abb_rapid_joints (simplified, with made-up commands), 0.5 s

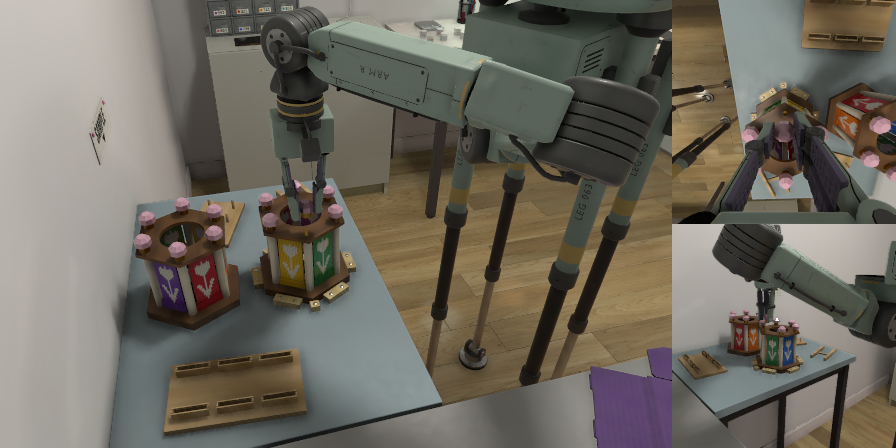R joints -52 113 69 122 59 94 -136, 572 -103 190, 0 0 -100, 87 -49 0, 23. Torso joints 617. Base. Camera 958 420 617, -53 -61 -59, -76 66 -1
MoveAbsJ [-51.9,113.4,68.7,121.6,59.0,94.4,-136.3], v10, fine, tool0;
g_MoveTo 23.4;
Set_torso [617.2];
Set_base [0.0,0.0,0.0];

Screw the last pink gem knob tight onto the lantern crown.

MoveAbsJ [-52.0,112.9,69.9,122.5,59.9,93.2,-137.7], v20, fine, tool0;
g_MoveTo 0.0;
Set_base [-0.1,0.0,0.0];
